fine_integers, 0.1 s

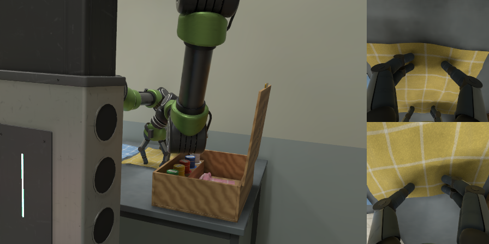R 551 90 817, 0 -1 -100, 0 -100 1, 53, tips 0 -36 145, 12 35 146, -12 35 146. L 733 90 817, 2 0 -100, 1 -100 0, 54, tips 0 36 146, 12 -35 147, -12 -35 146. Base. Camera -559 -438 1200, 92 35 -18, 36 -93 5
55061,8959,81664,31321,-8,-71,5342,0,-3570,14526,1151,3481,14630,-1152,3482,14644,73298,8985,81715,-31395,-112,-255,5362,0,3569,14559,1151,-3493,14664,-1152,-3513,14642,0,0,0

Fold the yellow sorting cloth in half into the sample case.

55108,8953,81026,31360,26,-82,3729,0,-3068,14522,1152,2981,14642,-1151,2983,14645,73498,8923,81456,-31414,-99,-346,4370,0,3074,14549,1151,-2988,14658,-1152,-3011,14631,-4,-9,-1
